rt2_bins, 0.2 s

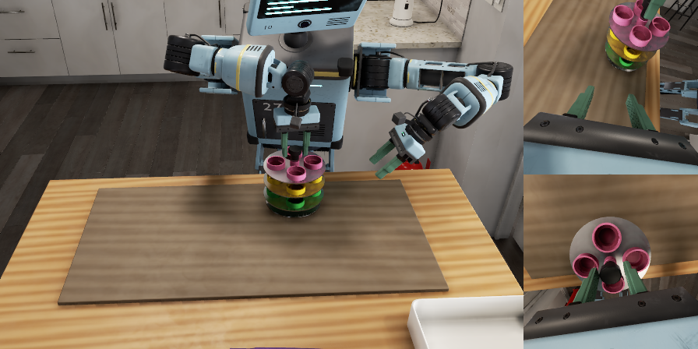R 437 26 182, -1 -1 -100, 26 -96 0, 44. L 446 245 155, 11 -66 -74, -99 -17 1, 58. Base. Camera 1614 88 920, -82 -10 -57, -12 99 -1

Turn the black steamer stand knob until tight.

0 128 128 128 128 128 213 153 128 128 128 128 128 128 120 128 128 128
